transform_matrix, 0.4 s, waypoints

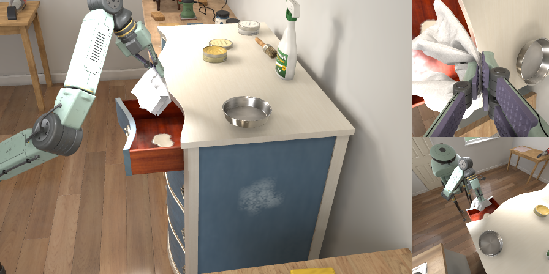R 773 86 1256, 52 8 -85, 86 -11 51, 3. Camera 719 -1046 1780, 15 82 -56, 99 -16 2
matrix: 0.053 0.855 0.515 0.773 0.990 -0.111 0.083 0.086 0.128 0.506 -0.853 1.256; gripper: 0.003

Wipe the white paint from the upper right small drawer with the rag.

matrix: 0.033 0.868 0.495 0.771 0.994 -0.082 0.078 0.084 0.109 0.490 -0.865 1.252; gripper: 0.005
